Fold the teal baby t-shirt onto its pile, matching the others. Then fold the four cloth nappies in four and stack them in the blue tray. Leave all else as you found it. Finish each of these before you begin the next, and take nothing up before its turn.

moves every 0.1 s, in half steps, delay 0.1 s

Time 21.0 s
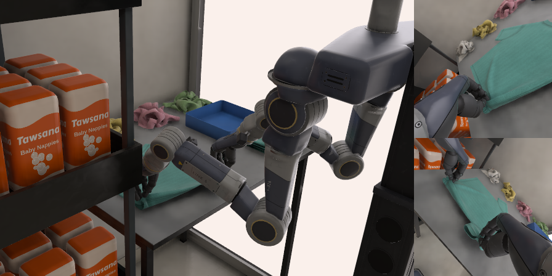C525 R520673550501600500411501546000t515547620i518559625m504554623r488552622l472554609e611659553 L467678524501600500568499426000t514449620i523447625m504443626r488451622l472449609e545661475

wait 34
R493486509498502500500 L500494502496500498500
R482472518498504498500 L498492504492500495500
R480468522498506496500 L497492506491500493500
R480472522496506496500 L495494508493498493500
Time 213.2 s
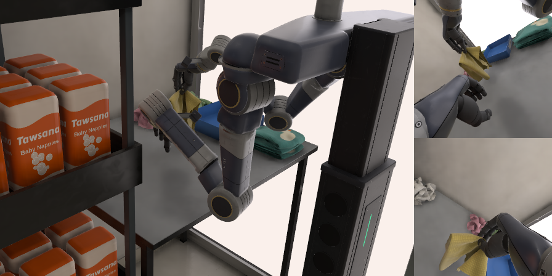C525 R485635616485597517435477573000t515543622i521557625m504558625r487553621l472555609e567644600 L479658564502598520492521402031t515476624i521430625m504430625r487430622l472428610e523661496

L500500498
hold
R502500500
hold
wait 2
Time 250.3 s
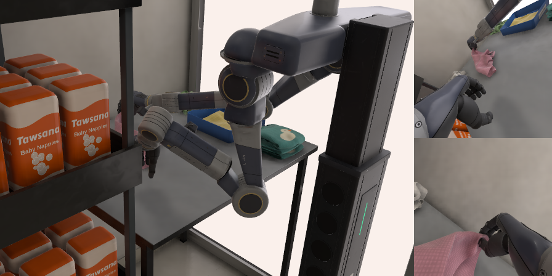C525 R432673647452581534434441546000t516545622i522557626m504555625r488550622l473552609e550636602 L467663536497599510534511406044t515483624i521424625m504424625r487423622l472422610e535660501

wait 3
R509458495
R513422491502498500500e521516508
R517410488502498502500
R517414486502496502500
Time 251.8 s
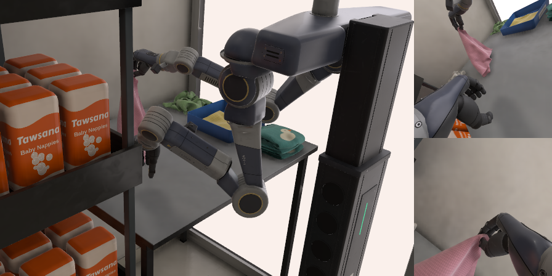C525 R441629638446578533434437540000t516545622i522557626m504555625r488550622l473552609e557640606 L467663536497599510534511406044t515483624i521424625m504424625r487423622l472422610e535660501

R529426473504496504500
R531424469504494504500e497490512
R533424467504494504500e497488514
R536426465501494506500
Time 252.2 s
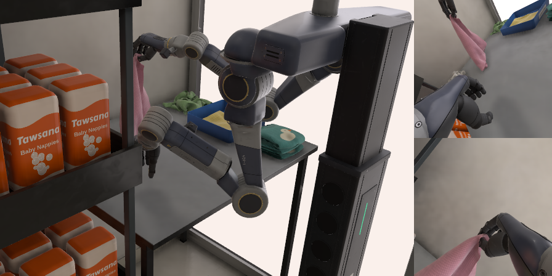C525 R447613632442575533435434536000t516545622i522557626m504555625r488550622l473552609e557639607 L467663536497599510534511406044t515483624i521424625m504424625r487423622l472422610e535660501

R538428462501492506500
R538430460503492506500
R540434458503492506500
R543442456503492506500
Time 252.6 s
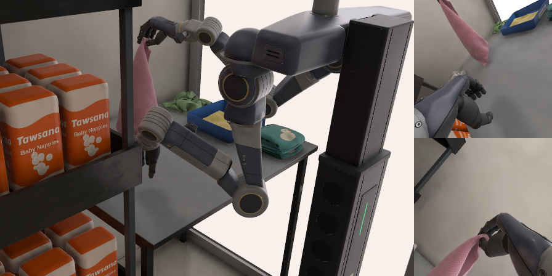C525 R454597624437571531436430531000t516545622i522557626m504555625r488550622l473552609e556637609 L467663536497599510534511406044t515483624i521424625m504424625r487423622l472422610e535660501

R543450456501492506500
R543458456502490504500
R545466456502490504500
R545476456502490502500
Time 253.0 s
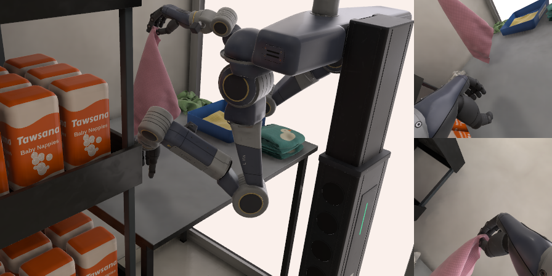C525 R463586615432568528437427526000t516545622i522557626m504555625r488550622l473552609e554636609 L467663536497599510534511406044t515483624i521424625m504424625r487423622l472422610e535660501

R545484454502490502500
R547486452500488502500
R549486451500486502500
R551488451500486502500
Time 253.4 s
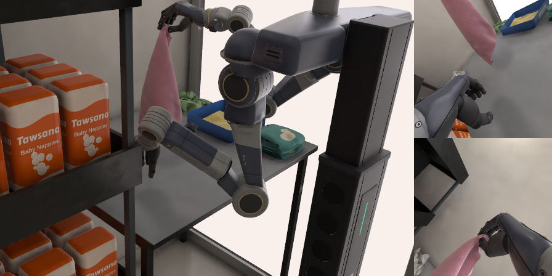C525 R473582604429566523437425520000t516545622i522557626m504555625r488550622l473552609e555637608 L467663536497599510534511406044t515483624i521424625m504424625r487423622l472422610e535660501

R551490449500486502500e502502502
R553490447500484500500
R556490445500482500500
R556492443500482502500
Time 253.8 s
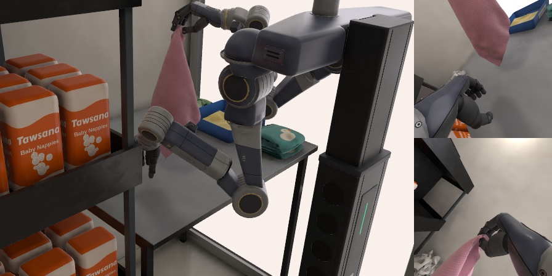C525 R484579593426565515436424513000t516545622i522557626m504555625r488550622l473552609e555637608 L467664536497599510534511406044t515483624i521424625m504424625r487423622l472422610e535660501

R556496443500482500500
R553498447500484500500
R533498467500490500500
hold
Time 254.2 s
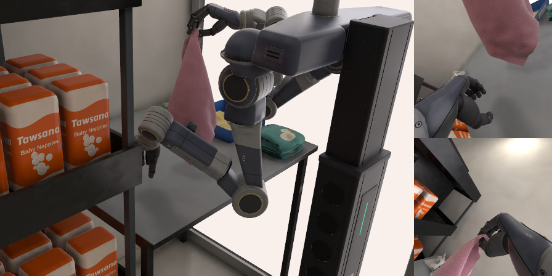C525 R495578581424564505436423504000t516545622i522557626m504555625r488550622l473552609e554637606 L467663536497599510534511406044t515483624i521424625m504424625r487423622l472422610e535660501

R502498498
hold
hold
hold
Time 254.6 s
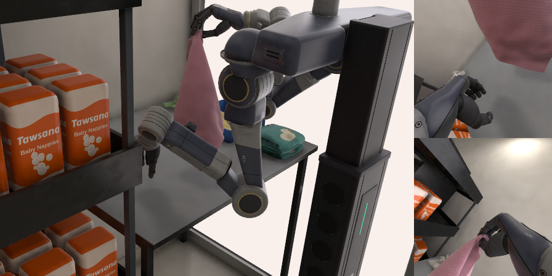C525 R496578579424565504436424503000t516545622i522557626m504555625r488550622l473552609e553637606 L467664536497599510534511406044t515483624i521424625m504424625r487423622l472422610e535660501

hold
hold
hold
hold
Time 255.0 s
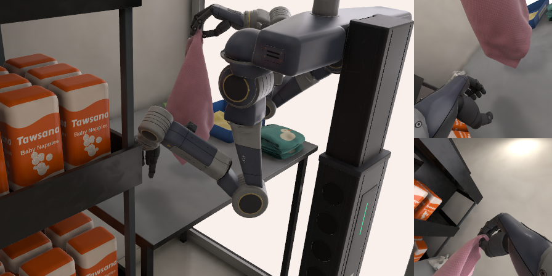C525 R496578579424565504435424503000t516545622i522557626m504555625r488550622l473552609e553637606 L467663536497599510534511406044t515483624i521424625m504424625r487423622l472422610e535660501

hold
hold
hold
hold
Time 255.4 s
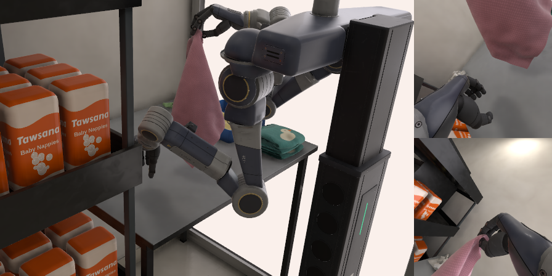C525 R496578579424565504435424503000t516545622i522557626m504555625r488550622l473552609e553637606 L467663536497599510534511406044t515483624i521424625m504424625r487423622l472422610e535660501

hold
hold
hold
hold
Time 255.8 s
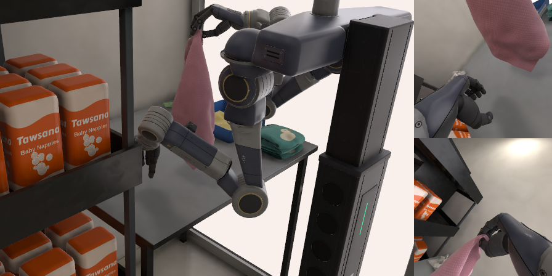C525 R496578579424565504435424503000t516545622i522557626m504555625r488550622l473552609e553637606 L467663536497599510534511406044t515483624i521424625m504424625r487423622l472422610e535660501

hold
hold
hold
hold
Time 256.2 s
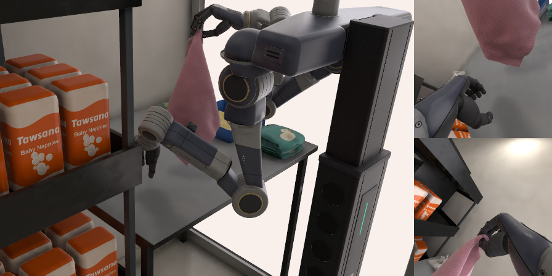C525 R496578579424565504435424503000t516545622i522557626m504555625r488550622l473552609e553637606 L467663536497599510534511406044t515483624i521424625m504424625r487423622l472422610e535660501

hold
hold
hold
hold
